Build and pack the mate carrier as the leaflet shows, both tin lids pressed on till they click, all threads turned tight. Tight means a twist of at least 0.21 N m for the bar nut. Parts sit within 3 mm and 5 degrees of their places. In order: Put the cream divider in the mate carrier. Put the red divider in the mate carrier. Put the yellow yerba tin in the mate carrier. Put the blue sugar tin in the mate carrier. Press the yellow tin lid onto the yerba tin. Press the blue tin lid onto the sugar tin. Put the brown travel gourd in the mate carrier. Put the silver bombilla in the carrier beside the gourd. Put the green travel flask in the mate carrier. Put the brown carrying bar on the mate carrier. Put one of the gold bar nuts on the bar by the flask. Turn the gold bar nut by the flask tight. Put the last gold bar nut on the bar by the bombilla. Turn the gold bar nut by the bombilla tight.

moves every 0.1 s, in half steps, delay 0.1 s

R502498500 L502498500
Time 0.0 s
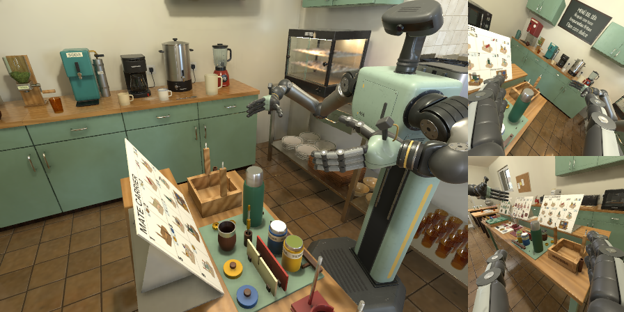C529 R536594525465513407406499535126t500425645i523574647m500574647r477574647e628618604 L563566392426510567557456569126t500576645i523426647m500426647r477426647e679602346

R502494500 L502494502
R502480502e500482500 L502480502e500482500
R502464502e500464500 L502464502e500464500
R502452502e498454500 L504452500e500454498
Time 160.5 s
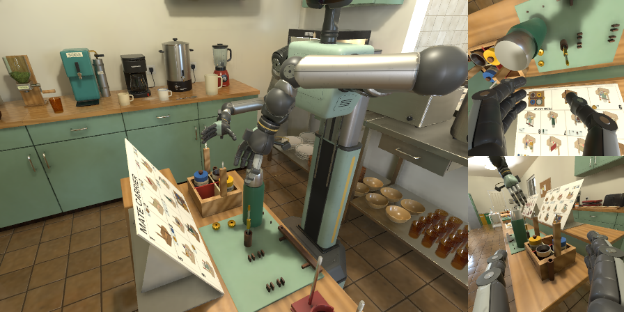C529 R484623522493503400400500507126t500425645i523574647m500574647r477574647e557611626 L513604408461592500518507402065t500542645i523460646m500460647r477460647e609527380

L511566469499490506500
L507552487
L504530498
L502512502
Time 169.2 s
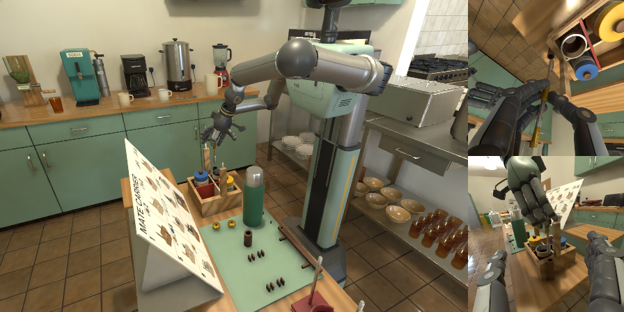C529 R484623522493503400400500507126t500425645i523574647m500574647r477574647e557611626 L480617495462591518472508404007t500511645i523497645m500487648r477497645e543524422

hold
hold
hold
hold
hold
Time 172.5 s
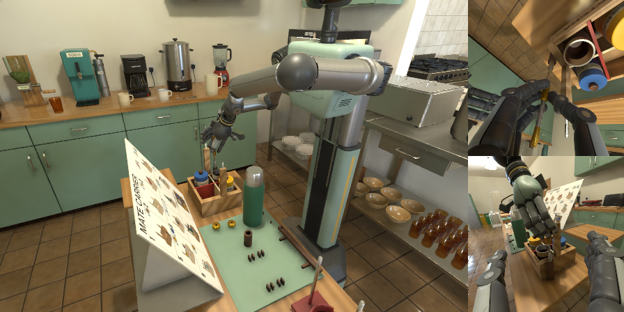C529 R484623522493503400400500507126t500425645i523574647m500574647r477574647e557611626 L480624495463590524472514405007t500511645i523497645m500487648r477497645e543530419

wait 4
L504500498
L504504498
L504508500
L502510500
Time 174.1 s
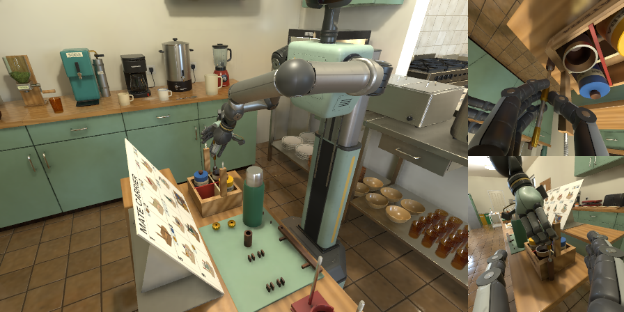C529 R484623522493503400400500507126t500425645i523574647m500574647r477574647e557611626 L480630495463590523472513405007t500511645i523497645m500487648r477497645e542535419

L504510500
L504510500
L502510500
L502510498
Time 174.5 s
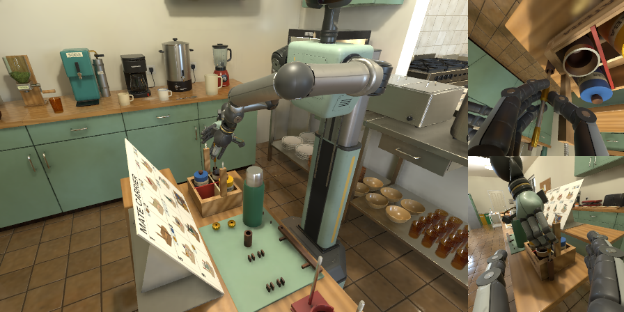C529 R484623522493503400400500507126t500425645i523574647m500574647r477574647e557611626 L480633495463590523472513405007t500511645i523497645m500487648r477497645e542536419

L504510498
L504510498
L502508500
L502508500
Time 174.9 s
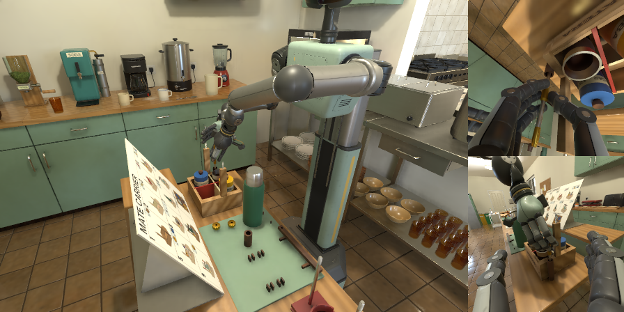C529 R484623522493503400400500507126t500425645i523574647m500574647r477574647e557611626 L480635495463590523472513405007t500511645i523497645m500487648r477497645e542538419

L502510500e496504504
L504510500500500502500e496504504
L502508500
L504510498
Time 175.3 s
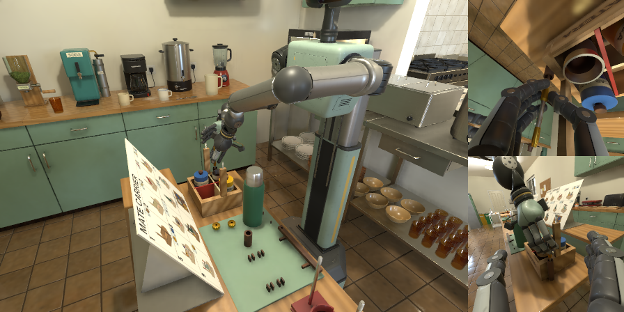C529 R484623522493503400400500507126t500425645i523574647m500574647r477574647e557611626 L480638495462590523472513405007t500511645i523497645m500487648r477497645e542539420

L502508498
L504510498
L502510500
L502510500
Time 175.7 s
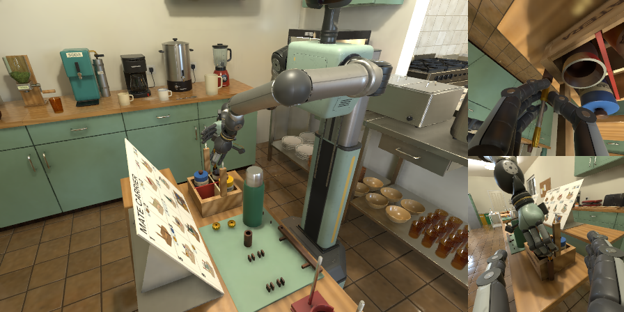C529 R484623522493503400400500507126t500425645i523574647m500574647r477574647e557611626 L480640495462590523472513405007t500511645i523497645m500487648r477497645e541541420

L502508500
L502506500
L504504500
hold
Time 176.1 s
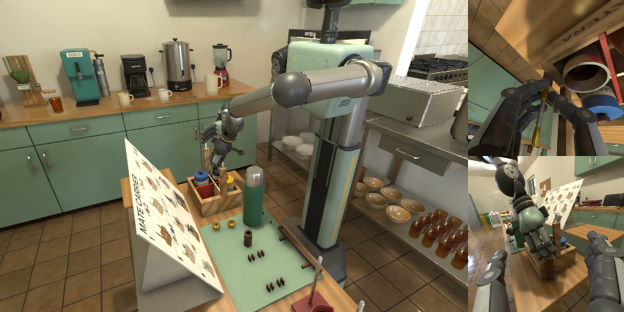C529 R484623522493503400400500507126t500425645i523574647m500574647r477574647e557611626 L480642495462590523472513405007t500511645i523497645m500487648r477497645e541542420

L502498498
L502498498
Lt500496498m500509496
Lt500499500m500503499
Lt500501500m500499500
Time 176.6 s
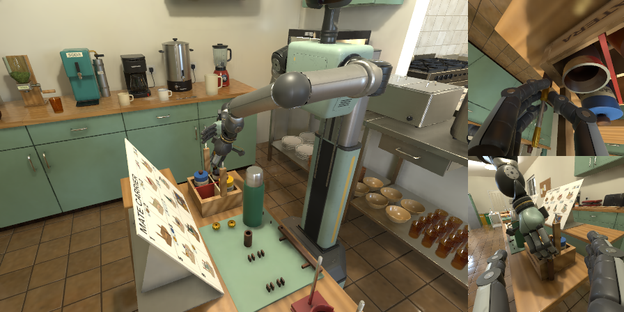C529 R484623522493503400400500507126t500425645i523574647m500574647r477574647e557611626 L480642495462590523472513405008t500512645i523497645m500486648r477497645e541542420

Li500499500r500499500
Lt500501500i500498500m500499500r500498500
Lt500501500
Lt500504499i500496500m500497499r500496500
Lt500507500i500489501m500495499r500490501
Lt500507500i500487501m500495499r500488501
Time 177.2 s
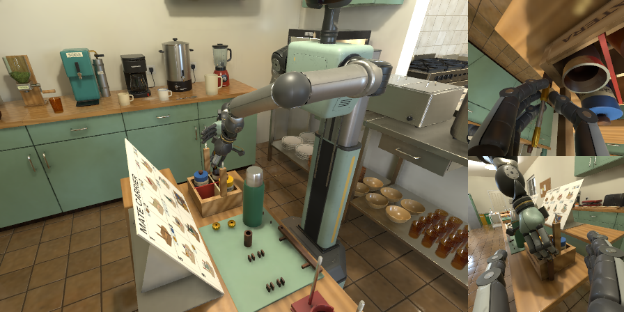C529 R484623522493503400400500507126t500425645i523574647m500574647r477574647e557611626 L480642495462590523472513405013t500515645i523494645m500483647r477494645e541542420

Li500490501m500498499r500490501
Li500494501r500494501
Lm500501500
hold
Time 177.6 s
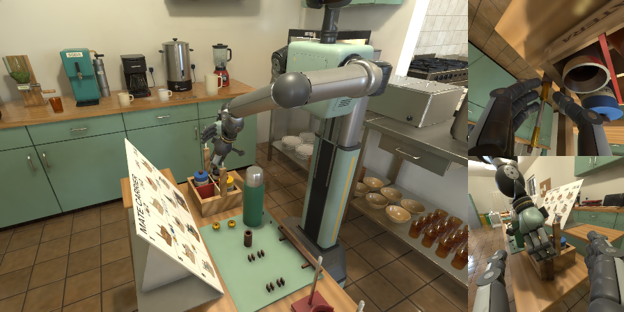C529 R484623522493503400400500507126t500425645i523574647m500574647r477574647e557611626 L480642495462590523472513405022t500520645i523482646m500480646r477482646e541542420

hold
L502484500
L502468500
L504448500
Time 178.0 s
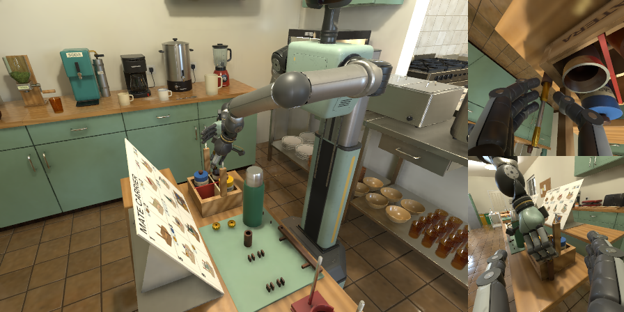C529 R484623522493503400400500507126t500425645i523574647m500574647r477574647e557611626 L480640495462590523472513405022t500521645i523482646m500481647r477482646e542540420

L504430500e506450497
L504416500
L504410500
L502414498
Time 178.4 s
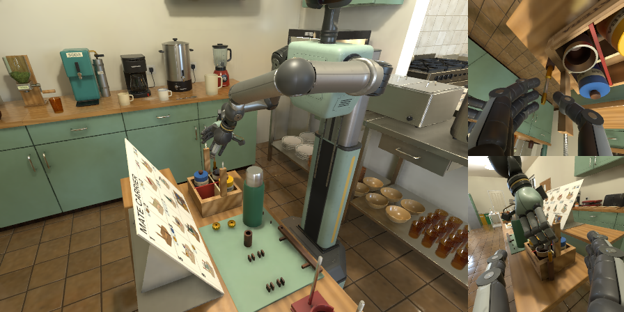C529 R484623522493503400400500507126t500425645i523574647m500574647r477574647e557611626 L480625495462589523472513405022t500521645i523482646m500481647r477482646e544529418

L502426498
L502446500
L504464500
L504480500
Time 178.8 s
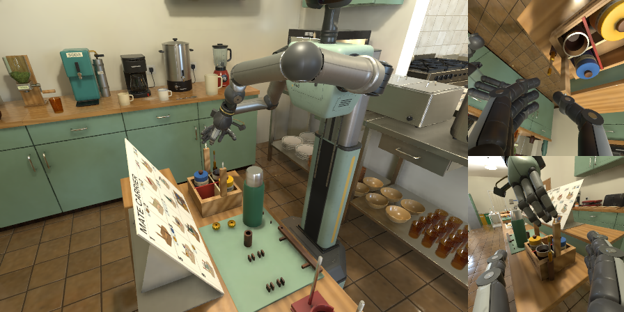C529 R484623522493503400400500507126t500425645i523574647m500574647r477574647e557611626 L480611495462590523472513405022t500521645i523482646m500481647r477482646e546522418

hold
hold
hold
L502482498t500504500i500496500m500497500r500496500
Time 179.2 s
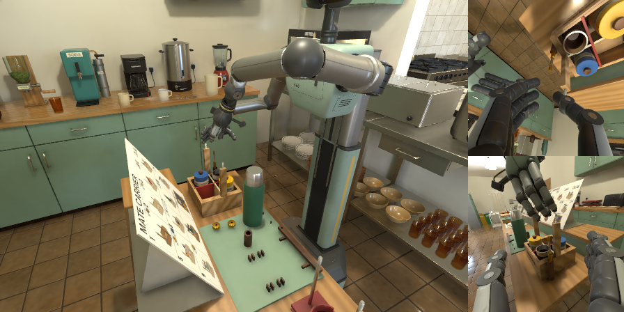C529 R484623522493503400400500507126t500425645i523574647m500574647r477574647e557611626 L480610495462590523472513405022t500521645i523482646m500481647r477482646e546522418

L505466493500502500500t500507500i500492500m500493500r500492500e508474501
L519458474494514497500t500510500i500490500m500490500r500490500
L534462448485530492500t500511500i500489500m500489500r500489500
L544474427479542490500t500512500i500489500m500489500r500488500
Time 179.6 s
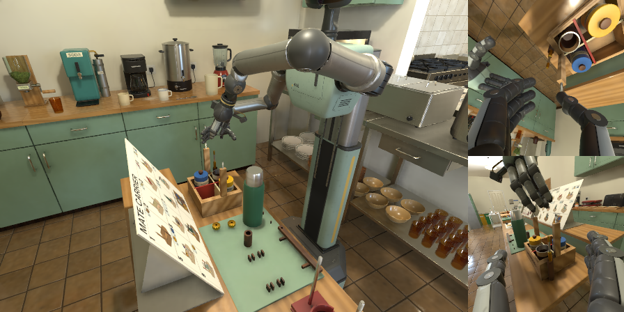C529 R484623522493503400400500507126t500425645i523574647m500574647r477574647e557611626 L484602489467592522462509408040t500529645i523472646m500472647r477472646e550515415

L551488416475546489500t500512500i500488500m500489500r500488500
L553494414474548487500t500512500i500488500m500488500r500488500
L552494412474550485500t500511500i500490500m500490500r500490500e533462488
L554494411474552485500e532460494
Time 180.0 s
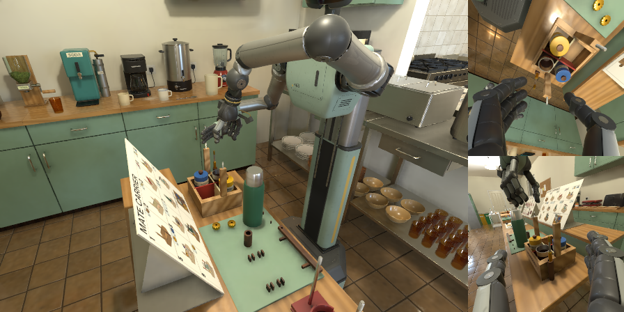C529 R484623522493503400400500507126t500425645i523574647m500574647r477574647e557611626 L493601473481597515436499423063t500541645i523459647m500460647r477459646e556510411

L555494413472550487500e528464497
L555494413472550487500e526466497
L554494409472550487500e526466499
L554496411474550487500e524470501
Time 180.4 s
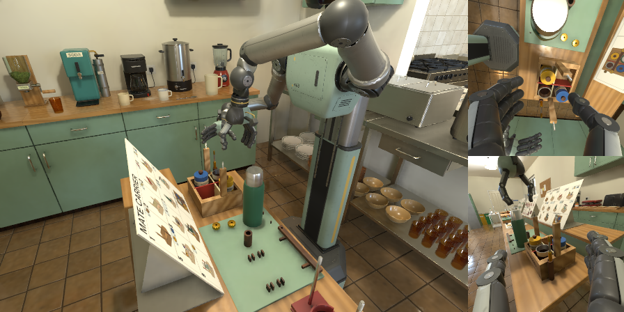C529 R484623522493503400400500507126t500425645i523574647m500574647r477574647e557611626 L506599451495600499410494457073t500546645i523455646m500456647r477455646e565500409

L555496413474550487500
L552500422475546489500
L547508430477540489500
L531518454485526492500
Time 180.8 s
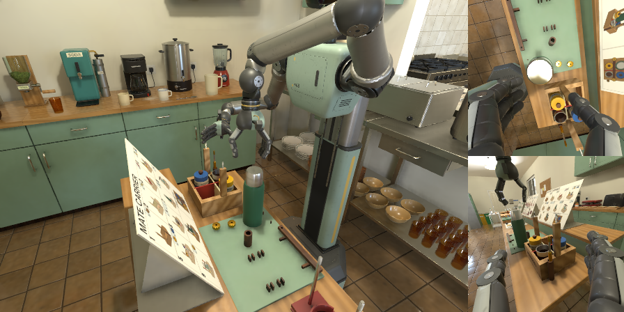C529 R484623522493503400400500507126t500425645i523574647m500574647r477574647e557611626 L517600434500598482400499491073t500547645i523455646m500456647r477455646e571496408

L514526478494512497500
L505518493
L504506498498500500500
hold
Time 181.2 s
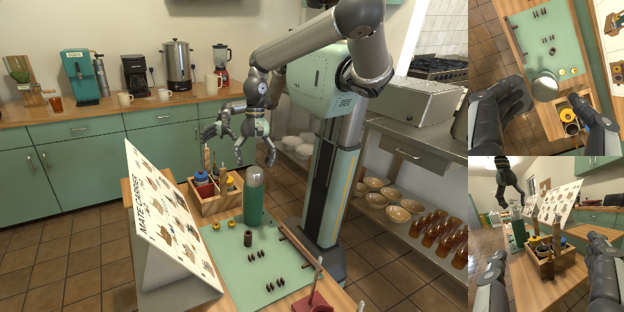C529 R484623522493503400400500507126t500425645i523574647m500574647r477574647e557611626 L518603431501598479400500497073t500547645i523455646m500456647r477455646e570497407

hold
hold
hold
L504516500
L506532499500502500500
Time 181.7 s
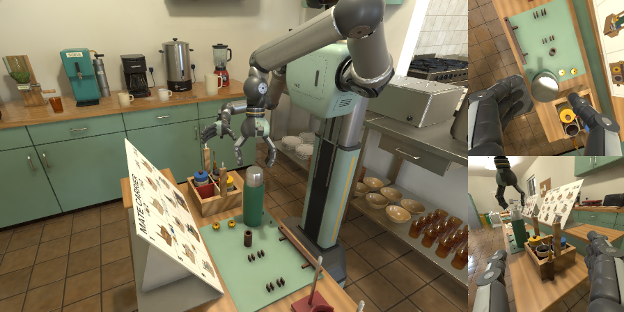C529 R484623522493503400400500507126t500425645i523574647m500574647r477574647e557611626 L519603431501598478400500497073t500547645i523455646m500456647r477455646e570497407

L506540497e486518498
L504542498e484520500
L502538500e484522498
L502532500e486520498
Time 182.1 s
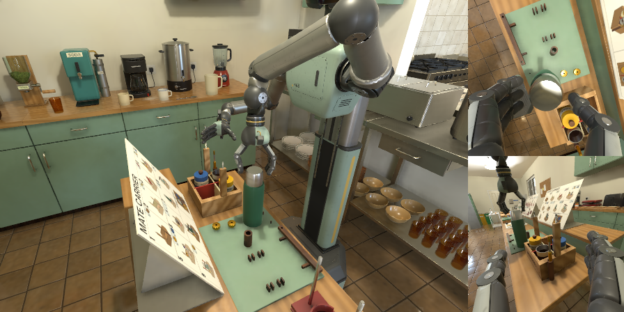C529 R484623522493503400400500507126t500425645i523574647m500574647r477574647e557611626 L519613431501598478400500497073t500547645i523455646m500456647r477455646e566502407

L502516500
hold
hold
hold
hold
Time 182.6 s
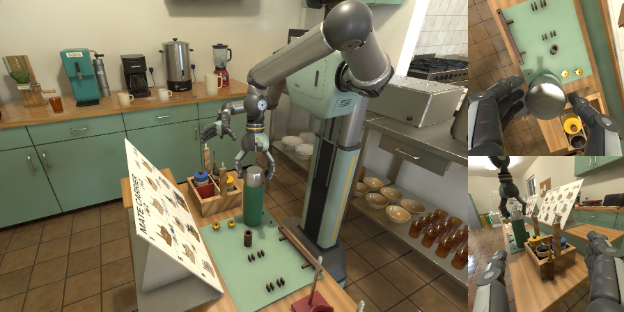C529 R484623522493503400400500507126t500425645i523574647m500574647r477574647e557611626 L519616431501598478400500497073t500547645i523455646m500456647r477455646e565503407

Lt500497500i500504500m500503500r500504500
Lt500493500i500507500m500507500r500507500
Lt500490500i500510500m500510500r500510500
Lt500489500i500511500m500511500r500511500
Lt500496500i500501500m500501500r500502500
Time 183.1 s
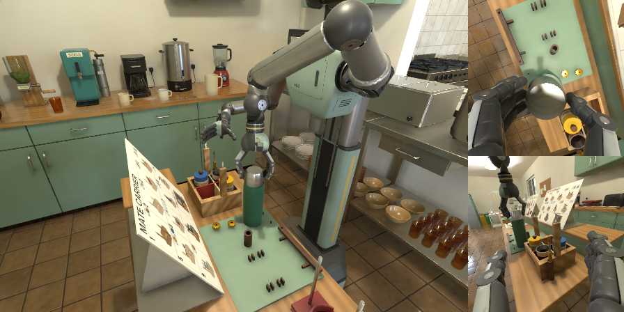C529 R484623522493503400400500507126t500425645i523574647m500574647r477574647e557611626 L519616431501598478400500497057t500538645i523465646m500464647r477464646e565503407

Lt500494499i500502500m500503500r500502500
Lt500483496i500507499m500510498r500507499
L504500500t500472491i500514497m500517496r500514497
Lt500473491i500513497m500518496
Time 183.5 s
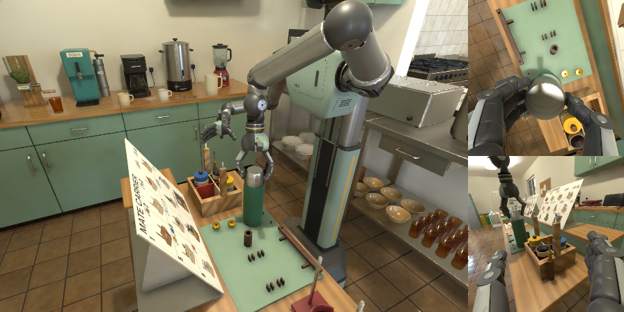C529 R484623522493503400400500507126t500425645i523574647m500574647r477574647e557611626 L519616431501598478400500497053t500533644i523470646m500463647r477470646e565503407

Lt500471491i500515497m500525495r500514498
Lt500474492i500514497r500512498
Lt500475492i500513497m500524495
Lt500476493i500511498m500522496r500510498
L502490500t500477494i500510498m500521496r500509498
L502476500t500478494
L498452500r500508498
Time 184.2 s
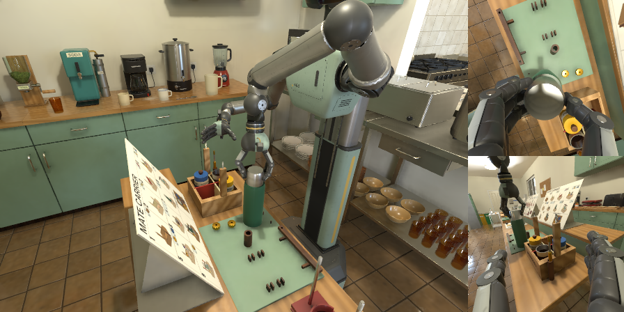C529 R484623522493503400400500507126t500425645i523574647m500574647r477574647e557611626 L519615431501598478400500497052t500533644i523471646m500463647r477471646e566503407

L492428499t500479494m500520496
L475416495500498500500i500509498
L451420489500494500500
L426442488500492500500e474480539
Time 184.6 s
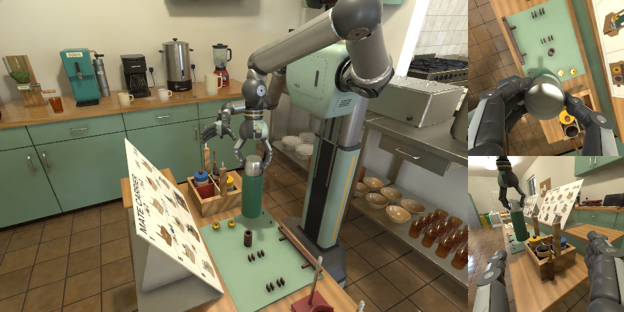C529 R484623522493503400400500507126t500425645i523574647m500574647r477574647e557611626 L515600430501598479400500496052t500533644i523471646m500463647r477471646e569496409

L410466486500492500500e453496548
L404484491500492500500e440510553
L401488501500490502500e432518562
L410488520498490502500
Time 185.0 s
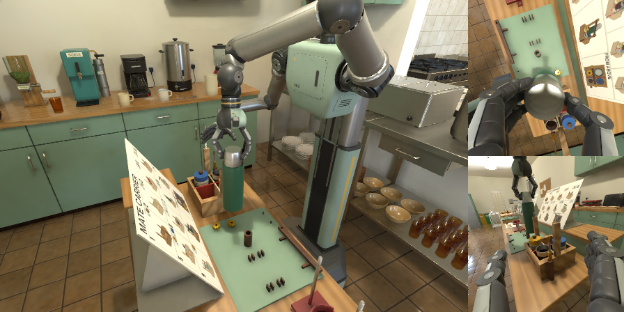C529 R483623522493503400400500507126t500425645i523574647m500574647r477574647e557611626 L495594428503598479401501490052t500533644i523471646m500463647r477471646e557497421

L418486543498490502500
L433484568500492502500
L451484586500490502500
L478490587500490500500e466508574
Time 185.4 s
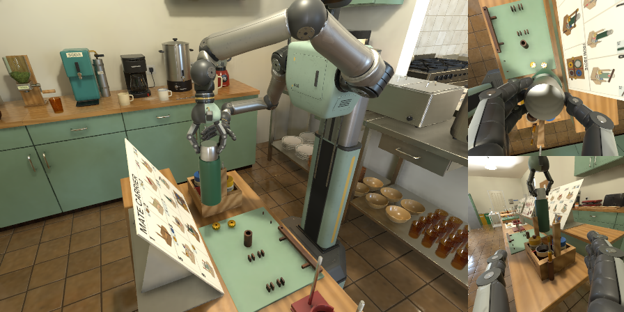C529 R484623522493503400400500507126t500425645i523574647m500574647r477574647e557611626 L479592436504598479401500483052t500533644i523471646m500463647r477471646e547500434

L501496582500492500500e483494560
L513504561500494502500e492494535
L513518529e491508511
L507522507e490514503
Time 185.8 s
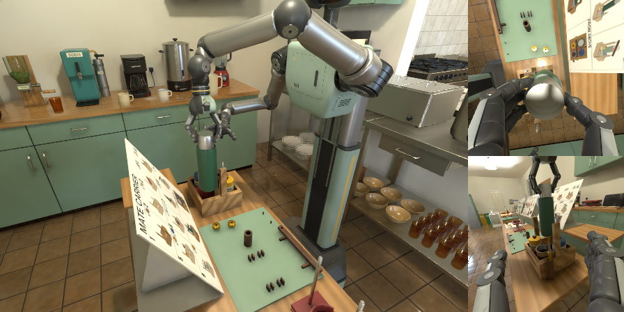C529 R484623522493503400400500507126t500425645i523574647m500574647r477574647e557611626 L477593454505598479403500477052t500533644i523471646m500463647r477471646e542501446

L504512500500500500500
hold
hold
hold
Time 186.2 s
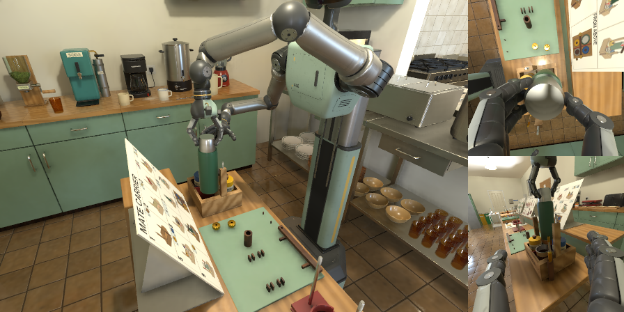C529 R483623522493503400400500507126t500425645i523574647m500574647r477574647e557611626 L477596455505598479403500477052t500533644i523471646m500463647r477471646e542501446

L504494500
hold
hold
hold
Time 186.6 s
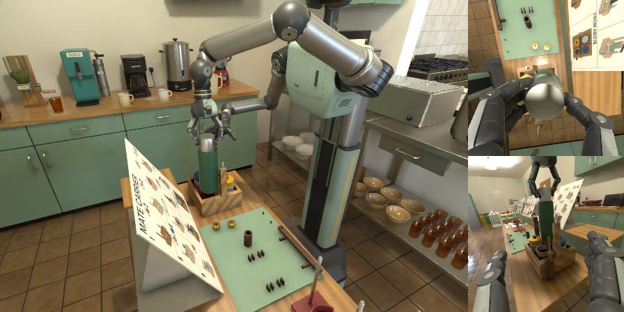C529 R484623522493503400400500507126t500425645i523574647m500574647r477574647e557611626 L477596455505598479403500477052t500533644i523471646m500463647r477471646e542501446

hold
L504496500
L502498500
L496504500502500500500
L492510501504500498500
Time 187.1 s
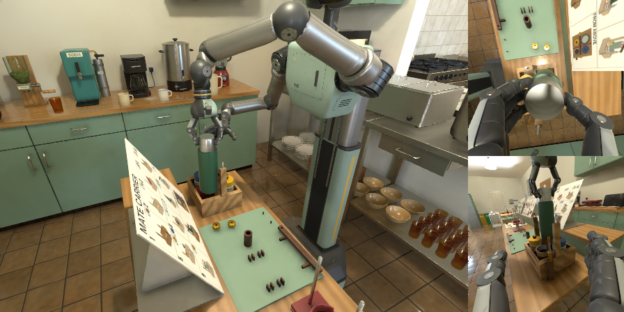C529 R484623522493503400400500507126t500425645i523574647m500574647r477574647e557611626 L476596455505598480403500477052t500533644i523471646m500463647r477471646e541502446

L494512501
L500514500
L504516500
L504518500t500480495
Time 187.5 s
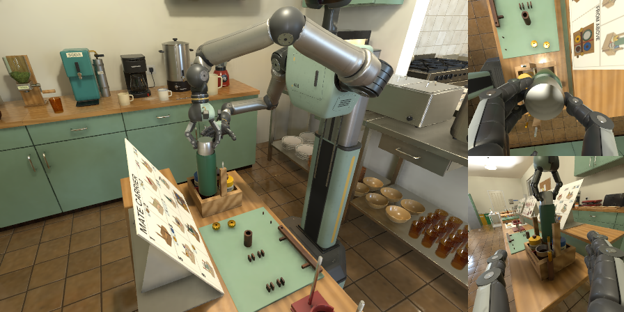C529 R483623522493503400400500507126t500425645i523574647m500574647r477574647e557611626 L475600455506598481403502477052t500533644i523471646m500463647r477471646e540505447

L504528500
L504538500500498500500
L504542498
L502540500
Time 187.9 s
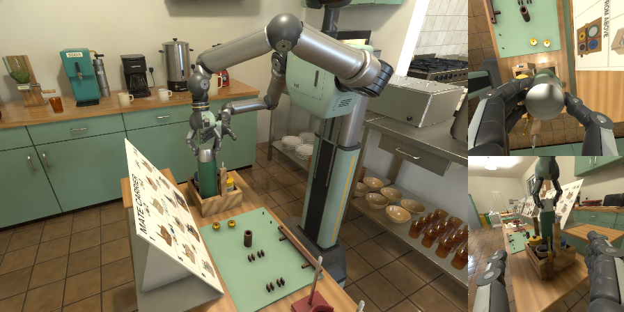C529 R484623522493503400400500507126t500425645i523574647m500574647r477574647e557611626 L475609455507598481403502476052t500534645i523471646m500464647r477471646e538510446

L502532500
L504522502
L504508500
hold
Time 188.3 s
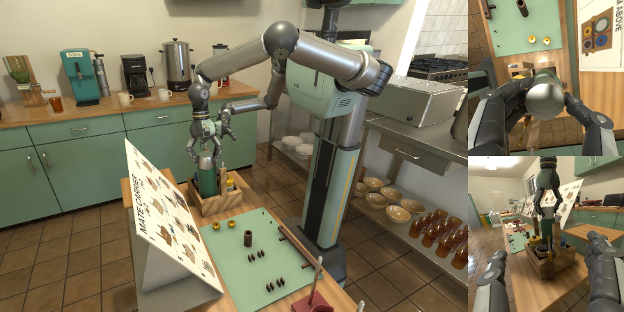C529 R484623522493503400400500507126t500425645i523574647m500574647r477574647e557611626 L475614455506598481403502476052t500534645i523471646m500464647r477472646e536513445

hold
L504496500
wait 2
L504498500
L504502502
L504504502
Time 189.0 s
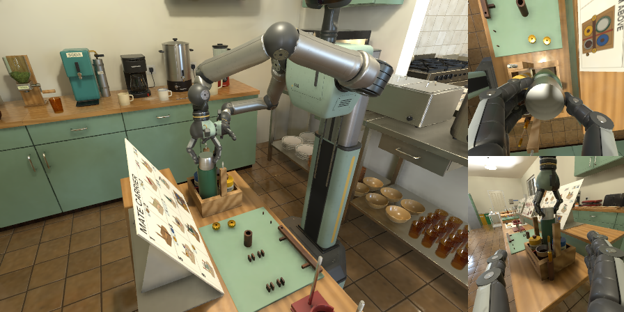C529 R484623522493503400400500507126t500425645i523574647m500574647r477574647e557611626 L475615455506598481403502476052t500534645i523471646m500464647r477472646e536514445

L504502500
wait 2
L504500500t500490498i500505499m500510498r500504499
Lt500499500i500501500m500501500r500501500
Lt500501500i500499500m500499500r500499500
hold
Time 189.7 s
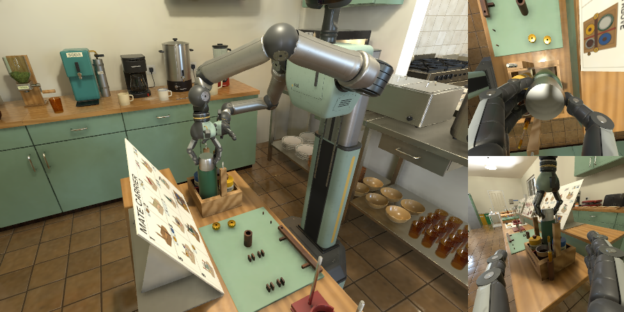C529 R484623522493503400400500507126t500425645i523574647m500574647r477574647e557611626 L476616456506598481403502476056t500536645i523470646m500462647r477470646e536514445

Lt500501500i500499500m500499500r500499500
Li500499500m500499500r500499500
Lt500505500i500494500m500495500r500494500
Lt500508500i500489500m500493500r500487500
Lt500506500i500491500r500487500
Lm500498499r500494500
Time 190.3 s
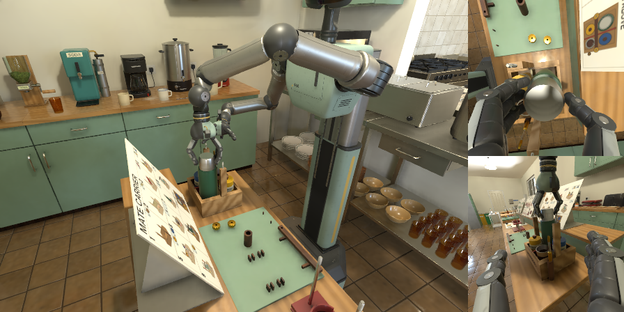C529 R484623522493503400400500507126t500425645i523574647m500574647r477574647e557611626 L476616455506598481403502476067t500541645i523462646m500457647r477461646e536514445

Lm500501499
Lm500502500
Lm500502500
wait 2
Lt500496500i500504500m500503500r500504500
L504498500t500493500i500507500m500507500r500507500
Lt500490500i500510500m500510500r500510500
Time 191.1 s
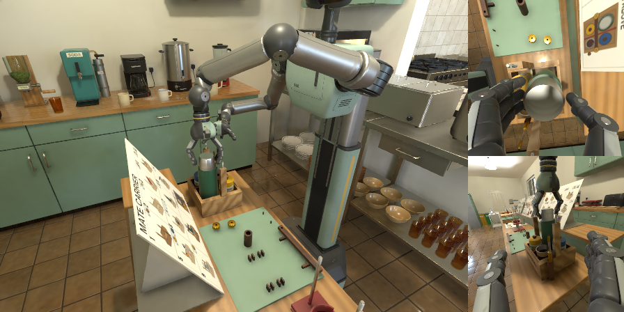C529 R484623522493503400400500507126t500425645i523574647m500574647r477574647e557611626 L476616456506598481403502476065t500541645i523461646m500459646r477460646e536514445

Lt500495500i500505500m500511500r500510500
L504498498t500495500i500504500m500499500r500505500
Lt500499500i500500501m500501500r500500501
Lt500488498i500505500m500507499r500503500
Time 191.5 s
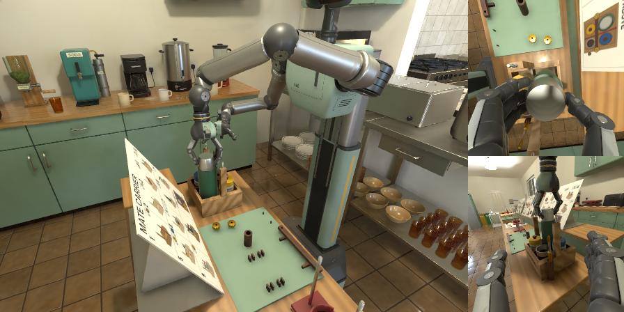C529 R484623522493503400400500507126t500425645i523574647m500574647r477574647e557611626 L476616456506598481403502476056t500536645i523468646m500462647r477469646e536514445

Lt500477494i500511498m500515498r500510498
Lt500469489i500515496m500520496r500515496
Lt500473491i500512497
L504496500i500513497m500521496r500514497
Lt500475492i500512497m500520496r500513497
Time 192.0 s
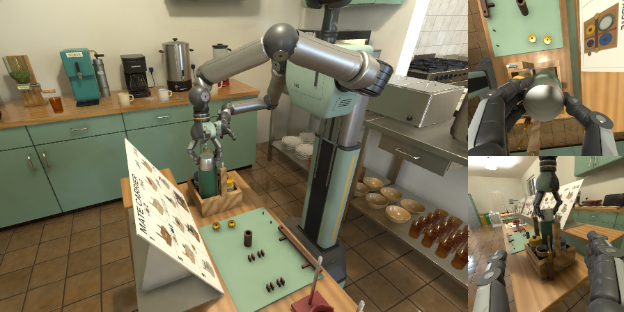C529 R484623522493503400400500507126t500425645i523574647m500574647r477574647e557611626 L476616456506598481403502476052t500533644i523471646m500463647r477470646e536514445

Lt500477493i500511498m500519497r500512498
Li500510498
Lt500478494m500518497r500511498
hold
Lt500479494
Li500509498
L504496500m500517497
Lt500480495r500510498
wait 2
L504492500
L504490500
L504488498
L504490498
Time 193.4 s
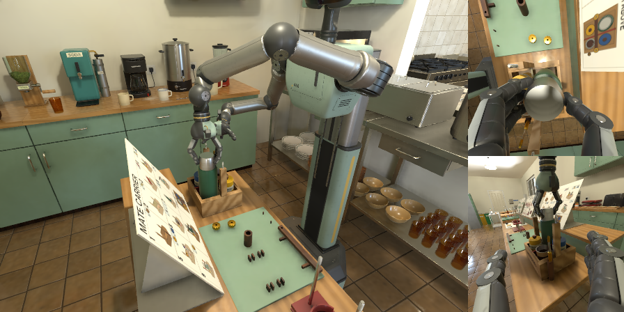C529 R484623522493503400400500507126t500425645i523574647m500574647r477574647e557611626 L476615455506598481403502476053t500533645i523471646m500463647r477470646e536514445

L502492496
hold
L504494498
hold
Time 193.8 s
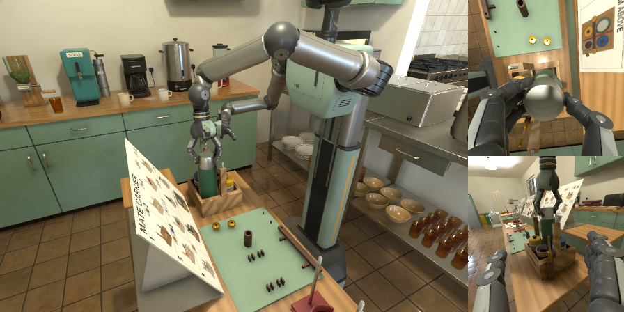C529 R484623522493503400400500507126t500425645i523574647m500574647r477574647e557611626 L476615455506598481403502476053t500533645i523471646m500463647r477470646e536513445

hold
hold
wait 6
L504498500
hold
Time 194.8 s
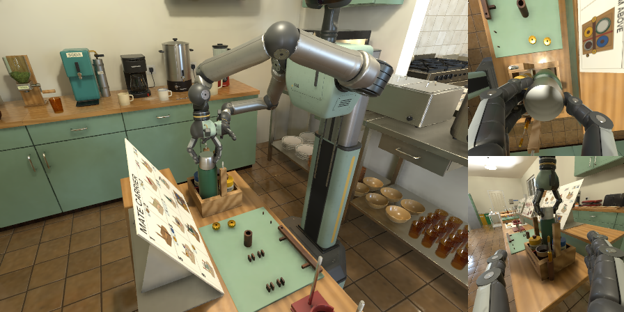C529 R484623522493503400400500507126t500425645i523574647m500574647r477574647e557611626 L476614455506598481403502476053t500533645i523471646m500463647r477470646e536513444

hold
hold
L502496500502500500500
L500498500
hold
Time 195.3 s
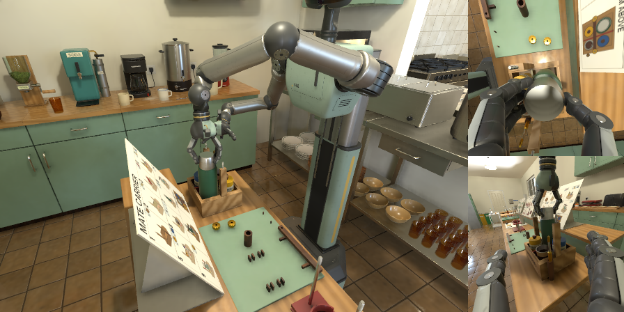C529 R484623522493503400400500507126t500425645i523574647m500574647r477574647e557611626 L476615455507598482403502476053t500533645i523471646m500463647r477470646e536514444

L502498500
L504498500
L504498500
L504498500
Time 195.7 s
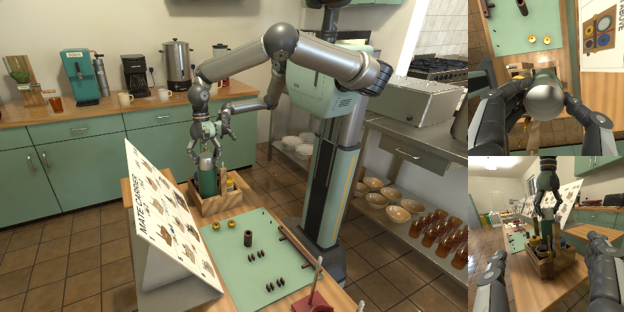C529 R484623522493503400400500507126t500425645i523574647m500574647r477574647e557611626 L475615455507598482403502476053t500533645i523471646m500463647r477470646e536514445

L504500500
L504502500
hold
hold
